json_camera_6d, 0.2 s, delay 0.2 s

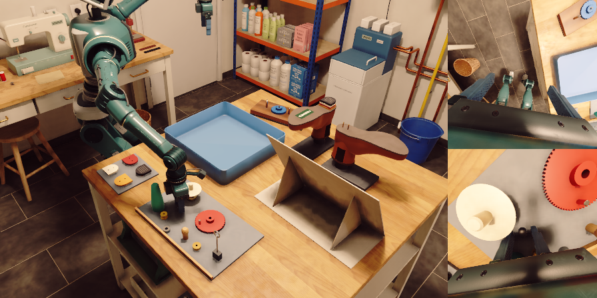R -156 199 1341, 0 80 60, 38 55 -74, 36. L -84 -572 1790, 0 80 60, 23 58 -78, 110. Base. Camera 985, 0 -80 -60
{"right": {"position": [-0.156, 0.199, 1.341], "rotation": [0.926, -0.227, 0.302, 0.378, 0.551, -0.744], "gripper": 0.036}, "left": {"position": [-0.084, -0.572, 1.790], "rotation": [0.972, -0.142, 0.186, 0.234, 0.580, -0.780], "gripper": 0.110}, "base": [0.000, 0.000, 0.000]}

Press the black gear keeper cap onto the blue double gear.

{"right": {"position": [-0.156, 0.199, 1.341], "rotation": [0.926, -0.227, 0.302, 0.378, 0.551, -0.744], "gripper": 0.000}, "left": {"position": [-0.084, -0.572, 1.789], "rotation": [0.972, -0.142, 0.186, 0.234, 0.580, -0.780], "gripper": 0.110}, "base": [0.000, 0.000, 0.000]}
